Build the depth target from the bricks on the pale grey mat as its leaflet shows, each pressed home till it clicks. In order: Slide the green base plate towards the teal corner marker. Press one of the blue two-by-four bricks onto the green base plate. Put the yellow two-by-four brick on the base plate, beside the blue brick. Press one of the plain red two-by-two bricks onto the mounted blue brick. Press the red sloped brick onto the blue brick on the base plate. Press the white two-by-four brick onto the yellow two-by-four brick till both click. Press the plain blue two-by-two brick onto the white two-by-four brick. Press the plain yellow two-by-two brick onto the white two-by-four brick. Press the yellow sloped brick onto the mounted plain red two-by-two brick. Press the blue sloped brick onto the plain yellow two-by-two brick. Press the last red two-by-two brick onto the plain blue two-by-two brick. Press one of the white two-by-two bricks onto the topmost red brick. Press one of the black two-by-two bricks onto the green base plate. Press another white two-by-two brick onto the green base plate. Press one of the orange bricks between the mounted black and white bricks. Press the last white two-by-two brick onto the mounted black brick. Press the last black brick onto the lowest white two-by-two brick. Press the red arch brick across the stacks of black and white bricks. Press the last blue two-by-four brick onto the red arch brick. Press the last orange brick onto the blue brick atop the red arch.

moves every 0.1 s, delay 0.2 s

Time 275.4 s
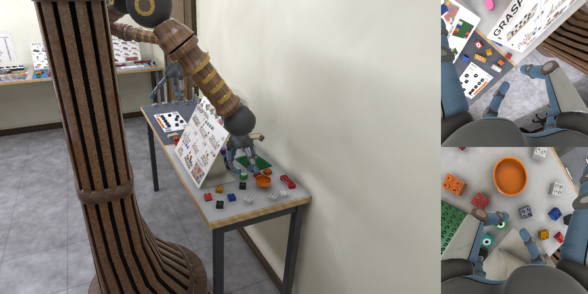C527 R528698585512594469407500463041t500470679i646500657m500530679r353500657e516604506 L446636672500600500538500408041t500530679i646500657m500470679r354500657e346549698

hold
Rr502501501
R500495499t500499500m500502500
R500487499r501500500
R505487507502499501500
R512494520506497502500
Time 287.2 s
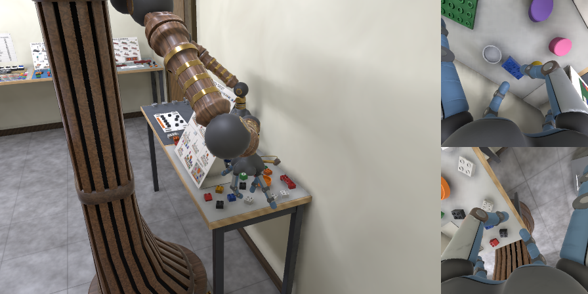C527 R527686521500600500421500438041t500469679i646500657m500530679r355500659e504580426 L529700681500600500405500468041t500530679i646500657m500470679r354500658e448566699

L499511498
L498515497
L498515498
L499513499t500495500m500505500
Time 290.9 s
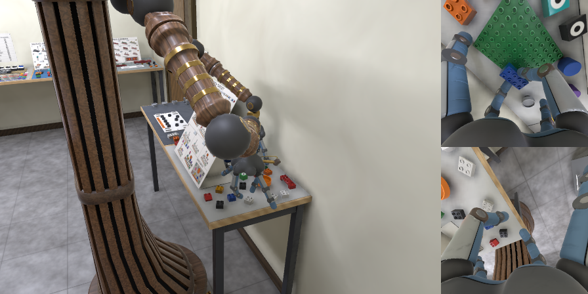C527 R527686521500600500421500438041t500469679i646500657m500530679r355500659e504580426 L543706637500600500420500440024t500522678i616500677m500478678r385500677e466578679

hold
hold
L499499501
hold
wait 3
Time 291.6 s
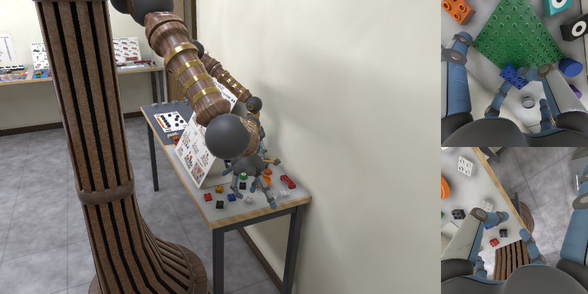C527 R527686521500600500421500438041t500469679i646500657m500530679r355500659e504580426 L543706637500600500420500440024t500522678i616500677m500478678r385500677e466578679

L499501500
L499502500
L498503500
L498505500
L498507500
L498512501
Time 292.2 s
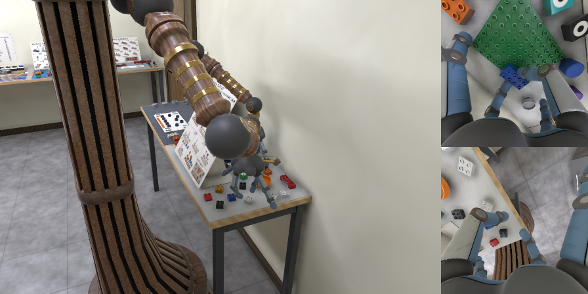C527 R527686521500600500421500438041t500469679i646500657m500530679r355500659e504580426 L543707637500600500420500440024t500522678i616500677m500478678r385500677e466579678

L498515501
L498513500
hold
hold
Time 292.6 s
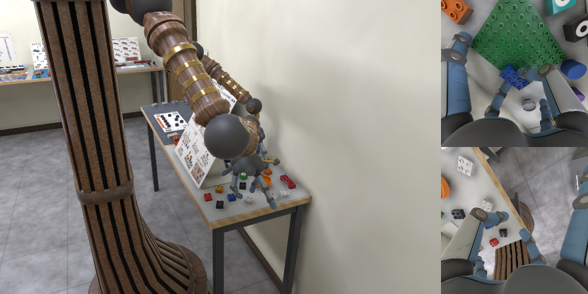C527 R526686521500600500421500438041t500469679i646500657m500530679r355500659e504580426 L543709637500600500420500440024t500521677i615500677m500478677r385500677e466580677

L498508501e503501497
L498503501t500478487m500533479
L498501500t500492496m500512494
L498500500t500500499m499500500
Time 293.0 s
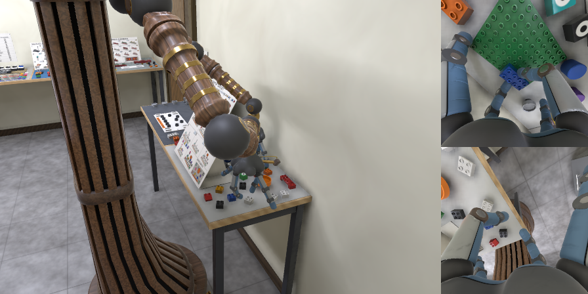C527 R527686521500600500421500438041t500469679i646500657m500530679r355500659e504581426 L543708637500600500420500440024t500522677i615500677m500478677r385500677e466579677

Lt500501500m500499500
Lt500501500m500499500
Lt500501499m500498499
L498498500t500503499m500498499
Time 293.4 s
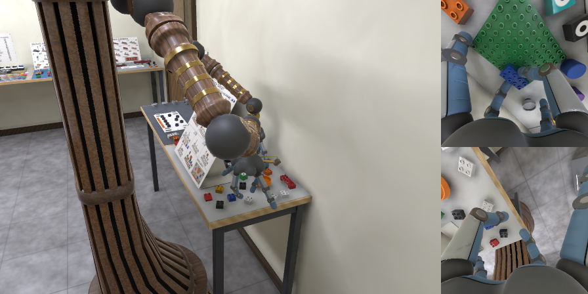C527 R527686521500600500421500438041t500469679i646500657m500530679r355500659e504580426 L543708637500600500420500440029t500524678i615500677m500476678r385500677e466579678

L498491500m500498499
L498482502
L492473507500501500500t500501501i507500497m500498501r493500497
L484467513499504499500t500502501i518500490m500497501r483500491e486481527
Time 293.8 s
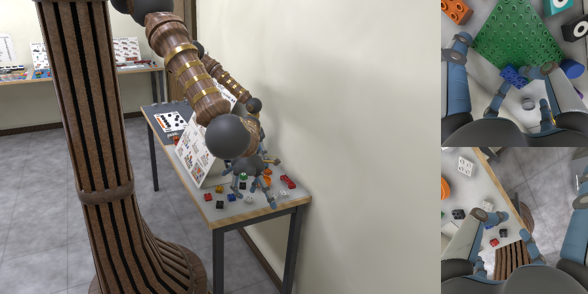C527 R527686521500600500421500438041t500469679i646500657m500530679r355500659e504580426 L542706637500600500420500440034t500527677i615500677m500474677r385500677e465577680

L474464521498506499500t500502501i520500488r483500491e476475536
L467464528497508499500t500502501i518500488m500498501r484500490e467474539
L463465531497509499500i514500490r485500489e461473538
L462466532497509499500t500501501m500499501r488500490e460471535
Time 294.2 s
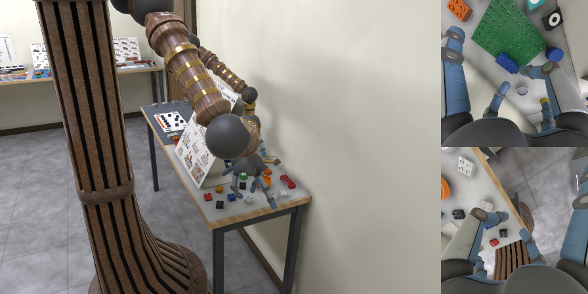C527 R527686521500600500421500438041t500469679i646500657m500530679r355500659e504580426 L534691644502600498416501445038t500529678i632500668m500471678r369500669e453567696

L462466532496509500500i507500495r491500493e460469532
L463466532496509500500e459469528
L463466532497509500500i502500498e459468524
L462466532497509500500r499500499e459466521
